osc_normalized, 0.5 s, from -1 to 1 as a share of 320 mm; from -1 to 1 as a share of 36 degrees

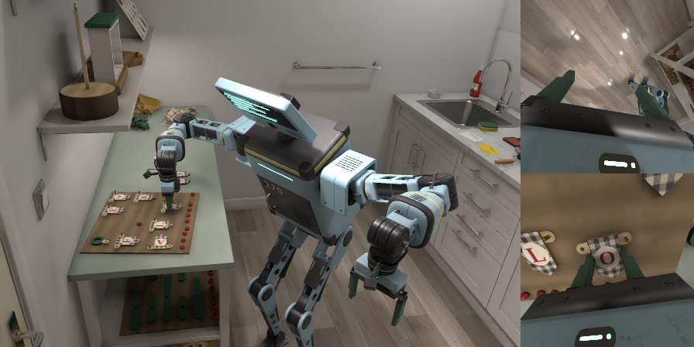R 370 -379 30, -1 -1 -100, -62 -78 1, 47. L 428 579 214, 0 0 -100, 0 -100 0, 110. Base. Camera 1192 918 977, -64 -61 -47, -71 71 4

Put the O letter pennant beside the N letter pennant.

[-0.156, -0.177, 0.103, -0.001, -0.001, 0.015, 0.33, 0.000, 0.000, 0.000, 0.000, 0.000, 0.000, -1.00, 0.000, 0.000, 0.000]
